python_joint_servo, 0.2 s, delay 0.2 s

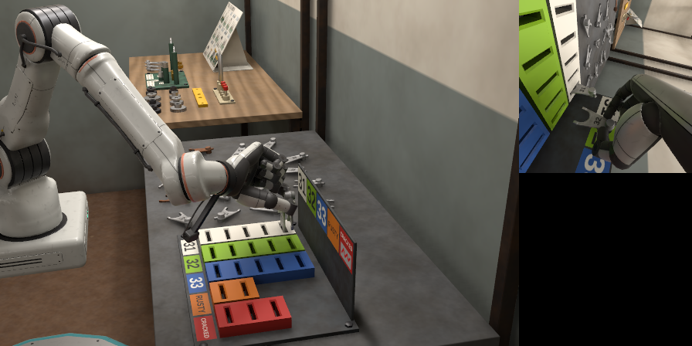R joints 51 27 100 50 91 135, 636 -305 129, 90 -5 -43, 8 100 5, 8, tips 26 44 154, 26 83 156, 9 64 89, -14 61 79, -31 59 72. Torso joints 392. Base. Camera 311 -1409 665, 20 90 -38, 97 -23 -2
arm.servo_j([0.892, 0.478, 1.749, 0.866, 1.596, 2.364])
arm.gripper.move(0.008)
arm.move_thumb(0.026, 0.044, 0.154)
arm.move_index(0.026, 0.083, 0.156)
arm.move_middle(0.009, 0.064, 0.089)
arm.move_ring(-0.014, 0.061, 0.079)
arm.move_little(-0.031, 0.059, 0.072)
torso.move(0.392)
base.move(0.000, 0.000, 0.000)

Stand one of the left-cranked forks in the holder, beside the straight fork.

arm.servo_j([0.892, 0.519, 1.750, 0.876, 1.565, 2.347])
arm.gripper.move(0.000)
arm.move_thumb(0.027, 0.055, 0.149)
arm.move_index(0.027, 0.074, 0.152)
arm.move_middle(0.009, 0.063, 0.089)
arm.move_little(-0.030, 0.059, 0.073)
